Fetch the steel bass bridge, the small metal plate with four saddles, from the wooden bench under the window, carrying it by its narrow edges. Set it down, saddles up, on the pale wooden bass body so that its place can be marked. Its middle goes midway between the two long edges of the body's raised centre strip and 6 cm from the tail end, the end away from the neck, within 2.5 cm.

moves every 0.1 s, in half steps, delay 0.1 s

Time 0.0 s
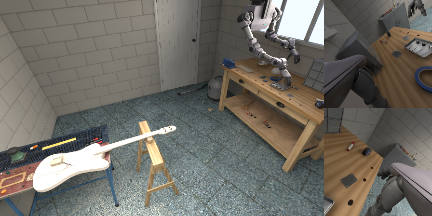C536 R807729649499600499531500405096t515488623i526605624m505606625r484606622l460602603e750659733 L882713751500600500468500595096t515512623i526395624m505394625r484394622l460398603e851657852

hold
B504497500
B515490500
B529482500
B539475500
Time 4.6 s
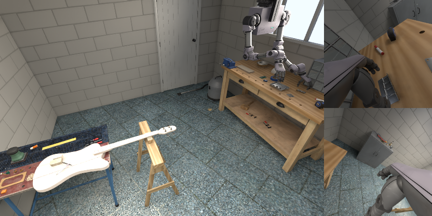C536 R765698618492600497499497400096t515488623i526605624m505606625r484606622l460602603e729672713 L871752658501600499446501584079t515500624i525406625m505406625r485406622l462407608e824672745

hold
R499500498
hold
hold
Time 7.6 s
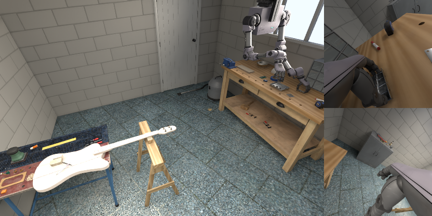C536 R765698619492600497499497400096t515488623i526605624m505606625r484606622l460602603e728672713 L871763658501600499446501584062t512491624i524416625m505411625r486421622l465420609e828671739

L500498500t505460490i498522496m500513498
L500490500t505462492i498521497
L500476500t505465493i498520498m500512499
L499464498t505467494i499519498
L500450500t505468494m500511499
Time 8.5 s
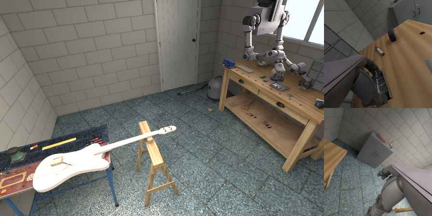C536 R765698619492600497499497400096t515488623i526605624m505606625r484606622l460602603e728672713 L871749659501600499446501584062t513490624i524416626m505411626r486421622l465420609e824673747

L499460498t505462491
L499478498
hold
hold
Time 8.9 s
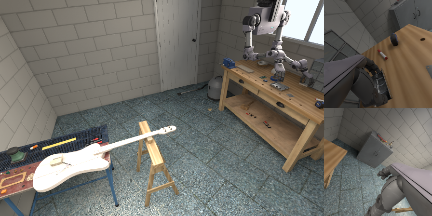C536 R765698619492600497499497400096t515488623i526605624m505606625r484606622l460602603e728672713 L871741658501600499446501584062t513490624i524416626m505411626r486421622l465420609e822673749

hold
Lt505463492
B500497499
B502491496
B504483493
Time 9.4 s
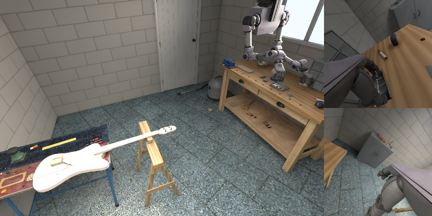C536 R764698619492600497499497400096t515488623i526605624m505606625r484606622l460602603e728672713 L871741658501600500446501584062t513490624i524416626m505411626r486421622l465420609e822673749

B505477490
B506471487
B508464484
B509457481
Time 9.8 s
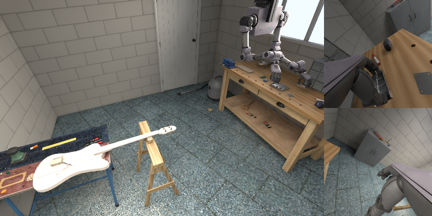C536 R751698614492600498496497400096t515488623i526605624m505606625r484606622l460602603e719672710 L858741649501600500449501586062t513490624i524416626m505411626r486421622l465420609e814673743

B510452479
B511448477
B512443475
B513438473
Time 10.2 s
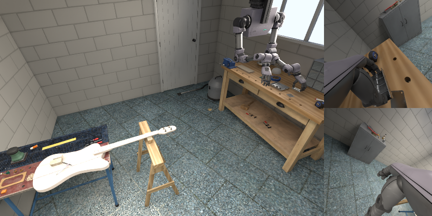C536 R724698604492600498490497401096t515488623i526605624m505606625r484606622l460602603e699672703 L833741633501600500454501589062t513490624i524416626m505411626r486421622l465420609e796673730

B513434471
B513432470
B514429469
B514429469
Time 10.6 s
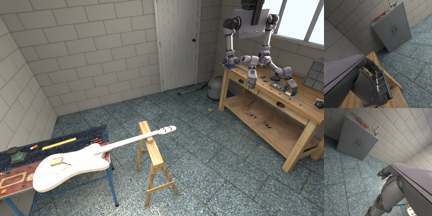C536 R686698594492600499481497402096t515488623i526605624m505606625r484606622l460602603e671672695 L797741614500600500462501593062t513490624i524416626m505411626r486421622l465420609e770673714

B515428468
B515426468
B515426468
B514428469
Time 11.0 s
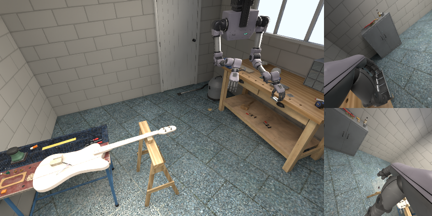C536 R643698587492600499472497404096t515488623i526605624m505606625r484606622l460602603e638672689 L756741596500600499471501596062t513490624i524416626m505411626r486421622l465420609e739673698

B514430469
B514432470
B513434471
B512437472
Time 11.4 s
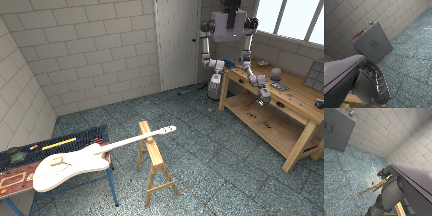C536 R603698584492600500464497407096t515488623i526605624m505606625r484606622l460602603e606672686 L716741583500600500480501598062t513490624i524416626m505411626r486421622l465420609e707673686

B512441474
B512444475
L502498499 B511450478
B509455480
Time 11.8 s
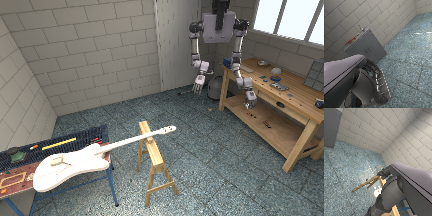C536 R569698584492600501457497410096t515488623i526605624m505606625r484606622l460602603e579672686 L682741575500600499487501599062t513490624i524416626m505411626r486421622l465420609e680673678

B508461483
B507467486
B506474489
B504481491
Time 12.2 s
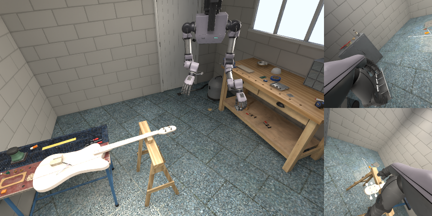C536 R547698586492600501452497412096t515488623i526605624m505606625r484606622l460602603e561672687 L659741571500600499492501600062t513490624i524416626m505411626r486421622l465420609e661673674

B503488494
B502494497
B502497499
B505494497
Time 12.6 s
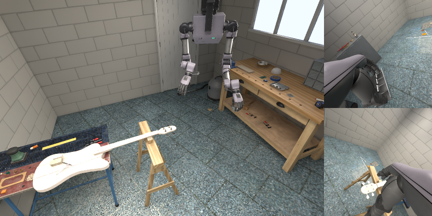C536 R541698587492600501451497413096t515488623i526605624m505606625r484606622l460602603e555672687 L653741570500600499493501600062t513490624i524416626m505411626r486421622l465420609e654673673

B510489494
B515483491
B519477488
B523472485
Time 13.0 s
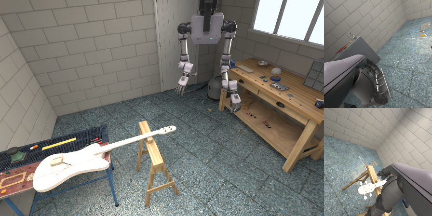C536 R533698585492600501449497414096t515488623i526605624m505606625r484606622l460602603e550672685 L645741566500600499495501600062t513490624i524416626m505411626r486421622l465420609e649673669

B527468483
B531465481
B534461479
B537457477
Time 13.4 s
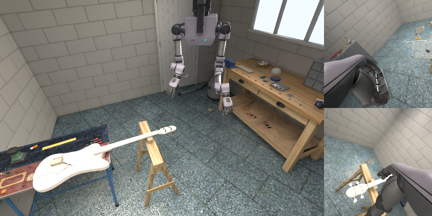C536 R511698579492600502445497417096t515488623i526605624m505606625r484606622l460602603e534672680 L622741555500600499500501600062t513490624i524416626m505411626r486421622l465420609e633673659

B540453475
B542451473
B544447471
B546445470
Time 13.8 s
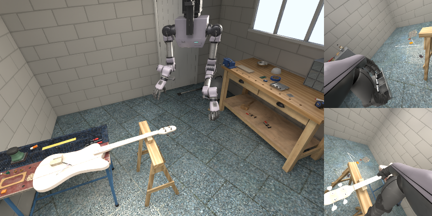C536 R479698574492600502439497421096t515488623i526605624m505606625r484606622l460602603e511672672 L588741541500600499508501600062t513490624i524416626m505411626r486421622l465420609e608673644

B547444470
B548444470
B548443469
B548442469
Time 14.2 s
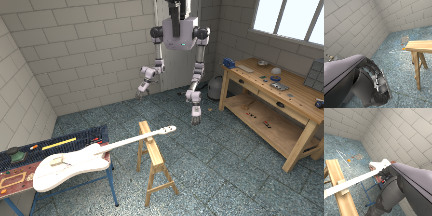C536 R441698571492600503432497427096t515488623i526605624m505606625r484606622l460602603e482672666 L546741528500600499517501599062t513490624i524416626m505411626r486421622l465420609e575673630

B548443470
B548444470
B545446471
B543448472
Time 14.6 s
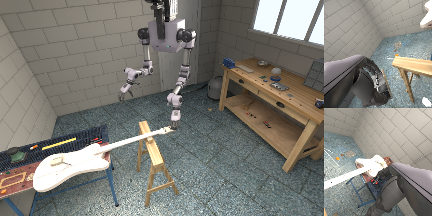C536 R402698571493600504426497433096t515488623i526605624m505606625r484606622l460602603e451672662 L503741519500600499526501597062t513490624i524416626m505411626r486421622l465420609e541673617

B541451474
B541453474
B538456476
B534460479
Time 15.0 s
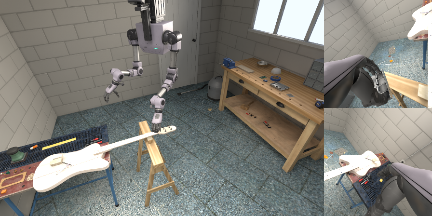C536 R369698574493600504421497439096t515488623i526605624m505606625r484606622l460602603e424672661 L465741515500600499533501594062t513490624i524416626m505411626r486421622l465420609e510673610

B530465481
B527469483
B523474485
B519478488
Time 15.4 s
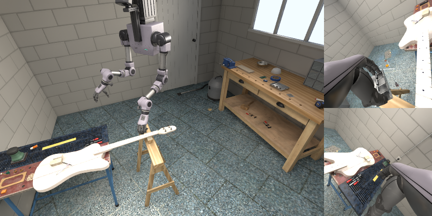C536 R345698578493600505418497443096t515488623i526605624m505606625r484606622l460602603e404672662 L438741513500600499538501592062t513490624i524416626m505411626r486421622l465420609e487673605

B515483491
B511488494
B506494496
B503498498
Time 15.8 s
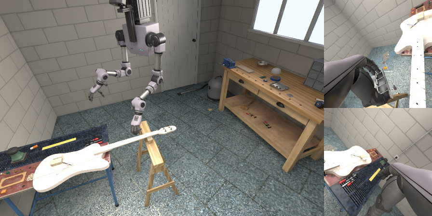C536 R335698580493600505416497446096t515488623i526605624m505606625r484606622l460602603e394672663 L426741513500600499540501591062t513490624i524416626m505411626r486421622l465420609e476673603

B505498498
B511496496
B518494492
B525492489
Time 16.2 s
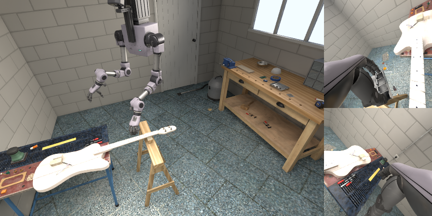C536 R331698579493600505416497446096t515488623i526605624m505606625r484606622l460602603e392672662 L422741512500600499541501591062t513490624i524416626m505411626r486421622l465420609e473673602

B531489486
B537487484
B543485481
B549484479
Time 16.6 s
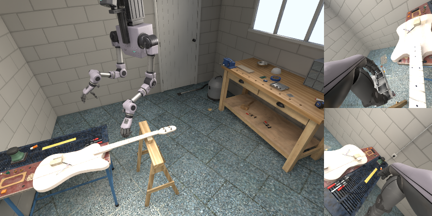C536 R317698577494600505413497450096t515488623i526605624m505606625r484606622l460602603e381672657 L404741505500600499545501589062t513490624i524416626m505411626r486421622l465420609e460673594

B553482477
B556480475
B560479473
B563478472
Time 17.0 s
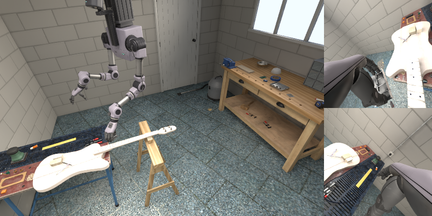C536 R291698573494600506410497456096t515488623i526605624m505606625r484606622l460602603e362672649 L373741495500600499551501586062t513490624i524416626m505411626r486421622l465420609e436673581

B566477471
B569476470
B569476470
B571475468
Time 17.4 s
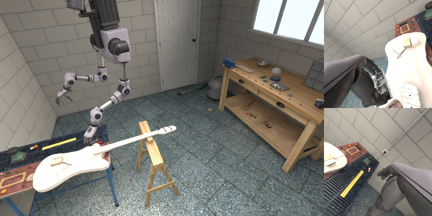C536 R260698571495600506407497464096t515488623i526605624m505606625r484606622l460602603e337672641 L335741487500600499558501581062t513490624i524416626m505411626r486421622l465420609e406673567

B570475469
B571475469
B569476470
B568476470
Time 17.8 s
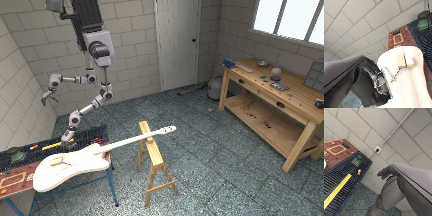C536 R225698572495600507404497473096t515488623i526605624m505606625r484606622l460602603e310672634 L293741481500600499566501575062t513490624i524416626m505411626r486421622l465420609e371673554

B566476471
B562478472
B559479473
B555481475
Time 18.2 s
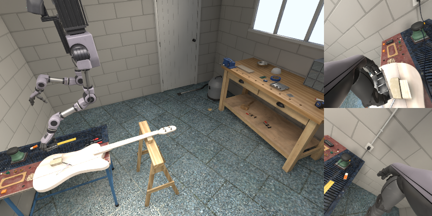C536 R194698576496600507402497481096t515488623i526605624m505606625r484606622l460602603e283672630 L254741479500600499572501570062t513490624i524416626m505411626r486421622l465420609e337673545

B551482478
B547484479
B541486482
B535488485
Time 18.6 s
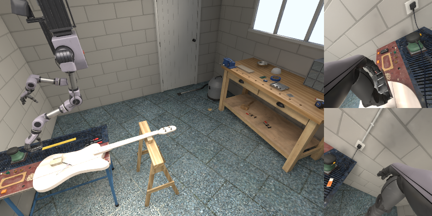C536 R171698581496600507401497488096t515488623i526605624m505606625r484606622l460602603e262672629 L224741480500600499576501565062t513490624i524416626m505411626r486421622l465420609e310673541

B530490487
B524492489
B517495492
B511497496
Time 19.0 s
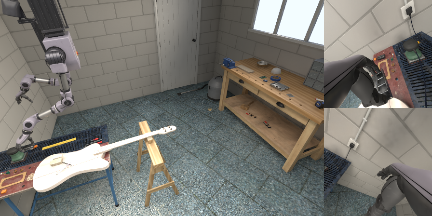C536 R158698584496600508400497491096t515488623i526605624m505606625r484606622l460602603e250672629 L207741482500600499579501562062t513490624i524416626m505411626r486421622l465420609e294673539

hold
hold
hold
hold
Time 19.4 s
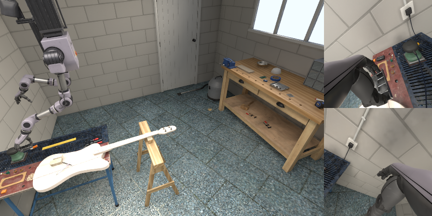C536 R156698584497600508400497492096t515488623i526605624m505606625r484606622l460602603e247672629 L205741482500600499579500561062t513490624i524416626m505411626r486421622l465420609e291673538

hold
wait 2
R500504500 L500502500
R500514500e500514500 L500512500e500514500
R500528500e500530500 L500528500e500530500
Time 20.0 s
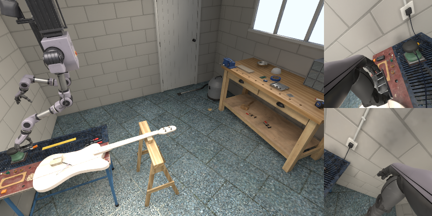C536 R156698584496600508400497492096t515488623i526605624m505606625r484606622l460602603e247672629 L205742482500600499579501561062t513490624i524416626m505411626r486421622l465420609e291673538

R500542500e500542500 L500542500e500542500
R500552500e501544502 L500552500e497544499
R500550500e501544502 L500550500e497542499
R500548500e501544502 L500548500e499542498
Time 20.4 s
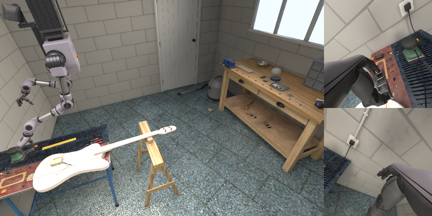C536 R156707584497600508400497492096t515488623i526605624m505606625r484606622l460602603e247680629 L205750482500600500579500562062t513490624i524416626m505411626r486421622l465420609e291680538

R500544500e500542500 L500542500e500542500
R500542500e500542500 L499538498e500542500
R500542500e500542500 L500540500e500542500
R500540500e500542500 L500540500e500542500
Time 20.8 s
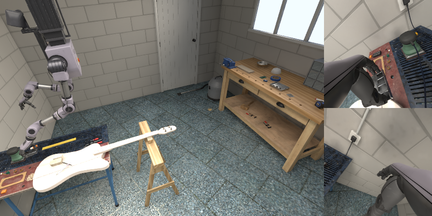C536 R156716584496600508400497492096t515488623i526605624m505606625r484606622l460602603e248689629 L205760482500600499579501561062t513490624i524416626m505411626r486421622l465420609e291689538

R500540500e500542500 L500542500e500542500
R500540500e500542500 L500540500e500542500
R500534500e497540499 L500532500e501542502
R500522500e497534497 L498520501e503536503
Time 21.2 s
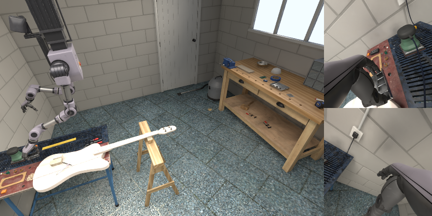C536 R156725584496600508400497492096t515488623i526605624m505606625r484606622l460602603e248697629 L205768482500600499579501561062t513490624i524416626m505411626r486421622l465420609e291698538

hold
hold
hold
hold
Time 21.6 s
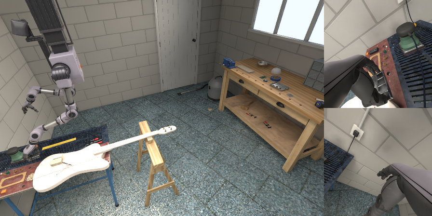C536 R156727584496600508400497492096t515488623i526605624m505606625r484606622l460602603e247702629 L205771482500600499579501561062t513490624i524416626m505411626r486421622l465420609e291703538

hold
L506500493500490500500
L511500489500480500500
L516498485500472500500
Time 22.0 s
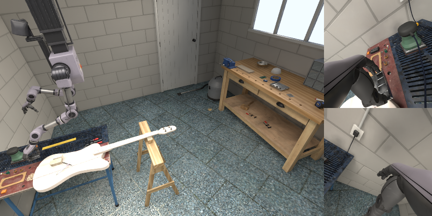C536 R156728584496600508400497492096t515488623i526605624m505606625r484606622l460602603e247702629 L206771481500600500576501565062t513490624i524416626m505411626r486421622l465420609e291702538

L519498484500468500500
L523498478500464500500
L525498477500462500500
L526496474500462500500
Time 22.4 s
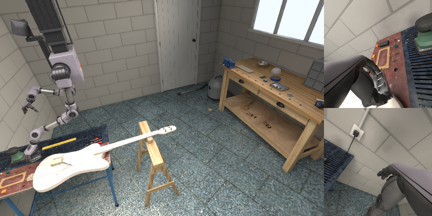C536 R156728584497600508400497492096t515488623i526605624m505606625r484606622l460602603e247702629 L210770477499600500558500581062t513490624i524416626m505411626r486421622l465420609e292703539

L525498477499464498500
L526498474499464498500
L525498477500464500500
L526498474500462500500
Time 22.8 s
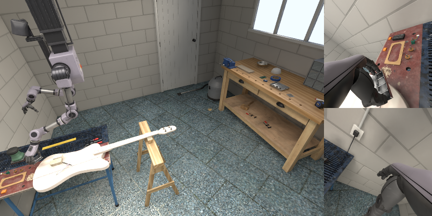C536 R156728584496600508400497492096t515488623i526605624m505606625r484606622l460602603e247702629 L216770472500600500534500594062t513490624i524416626m505411626r486421622l465420609e292703537

L526498474499462498500
L525498475499462498500
L525498475500464500500
L525498477500464500500
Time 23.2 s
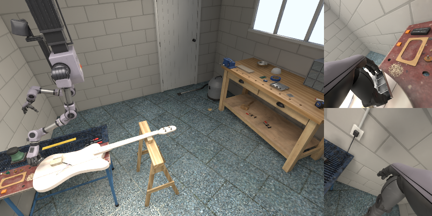C536 R156728584496600508400497492096t515488623i526605624m505606625r484606622l460602603e247702629 L221770467500600500507500600062t513490624i524416626m505411626r486421622l465420609e291702535

L527500476500464500500
L525500475499462498500
L525500475499462498500
L520500479500464500500
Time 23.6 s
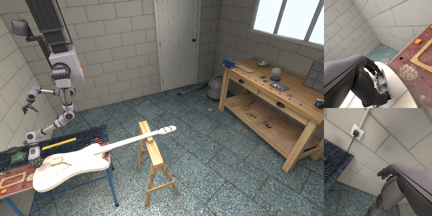C536 R156728584496600508400497492096t515488623i526605624m505606625r484606622l460602603e247702629 L227770462500600500479500598062t513490624i524416626m505411626r486421622l465420609e288702531

L516500485500466500500
L513502489500470500500
L508502493500480500500
L505502496501490497500
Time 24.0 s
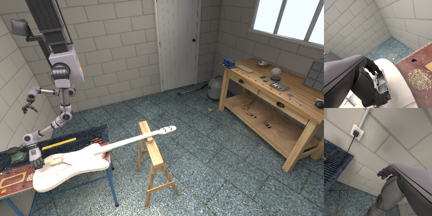C536 R156728584496600508400497492096t515488623i526605624m505606625r484606622l460602603e247702629 L230770459500600500457500590062t513490624i524416626m505411626r486421622l465420609e285700527

hold
hold
hold
L495512498
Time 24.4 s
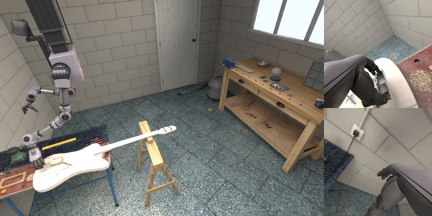C536 R156728584496600508400497492096t515488623i526605624m505606625r484606622l460602603e247702629 L231770458501600500455500589062t513490624i524416626m505411626r486421622l465420609e283700527

L490526497
L488536498
L494542500
L497542499
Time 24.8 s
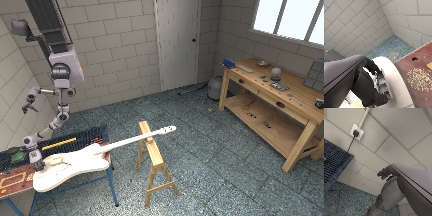C536 R156728584496600508400497492096t515488623i526605624m505606625r484606622l460602603e247702629 L229776458501600500455500589062t513490624i524416626m505411626r486421622l465420609e280699525

L500538500
L500528500
L500522500
L500514500
